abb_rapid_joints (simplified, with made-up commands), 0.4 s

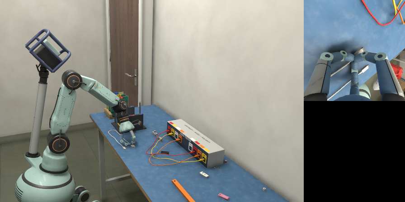R joints 15 -2 121 -37 48 163, 360 -221 805, -3 -51 -86, -88 -39 27, 0, tips 0 -8 132, 5 3 131, -8 6 133. Torso joints 22. Base. Camera -594 -1482 1669, 62 71 -34, 75 -66 2
MoveAbsJ [15.5,-2.4,120.6,-37.0,48.0,162.8], v10, fine, tool0;
g_MoveTo 0.4;
Set_thumb [0.0,-8.4,132.4];
Set_index [5.5,3.3,130.6];
Set_middle [-7.8,5.8,132.9];
Set_torso [22.2];
Set_base [0.0,0.0,0.0];

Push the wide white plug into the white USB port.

MoveAbsJ [15.8,-5.4,117.9,-34.4,52.5,158.2], v100, fine, tool0;
g_MoveTo 0.0;
Set_thumb [0.0,3.1,124.0];
Set_index [-7.6,-4.8,119.8];
Set_middle [7.8,-4.3,119.5];
Set_base [-0.1,0.0,0.0];
